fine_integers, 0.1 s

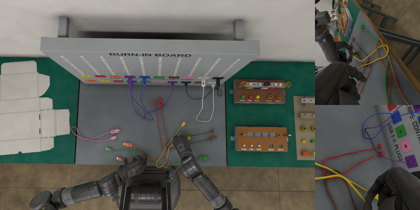R 369 -197 42, 19 -27 -94, 80 60 0, 0, tips 17 40 107, 19 52 108, 6 45 63, -10 42 56, -22 41 51. L 278 36 82, 52 3 -85, -6 100 0, 59, tips 15 4 124, 15 -97 125, 6 -43 74, -10 -40 66, -22 -39 60. Base. Camera 402 -62 1275, 13 -1 -99, 1 -100 1
36925,-19747,4239,12698,25345,-2208,0,1730,4025,10671,1911,5199,10769,644,4461,6267,-1048,4249,5606,-2194,4149,5107,27843,3574,8192,-713,25926,248,5916,1471,385,12435,1468,-9714,12515,637,-4348,7429,-966,-4007,6599,-2156,-3910,5973,0,0,0

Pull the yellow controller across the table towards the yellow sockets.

37941,-19035,4295,11056,25893,-1977,0,1844,4921,10159,2105,4404,10269,642,4436,6332,-1072,4234,5592,-2153,4146,5106,27053,-2017,7628,1558,26063,-381,5863,1453,380,12437,1470,-9708,12518,679,-4380,7415,-985,-4008,6592,-2137,-3900,6003,-14,6,-1
